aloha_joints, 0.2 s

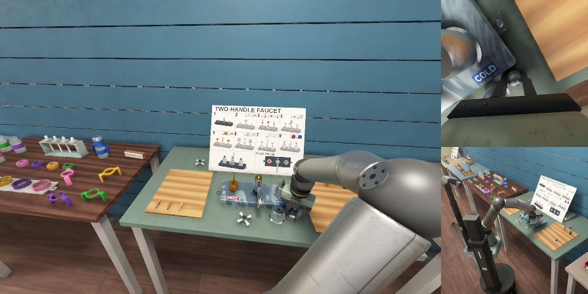R joints -66 -30 -125 112 -31 54 33, 199 -429 15, 0 0 -100, -97 -25 0, 30. Torso joints 377. Base. Camera 4 94 595, 68 -54 -49, -62 -79 0
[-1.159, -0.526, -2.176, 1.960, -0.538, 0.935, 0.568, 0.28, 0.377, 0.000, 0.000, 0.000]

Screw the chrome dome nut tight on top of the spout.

[-1.133, -0.504, -2.138, 1.939, -0.512, 0.978, 0.525, 0.00, 0.377, 0.000, 0.000, 0.000]
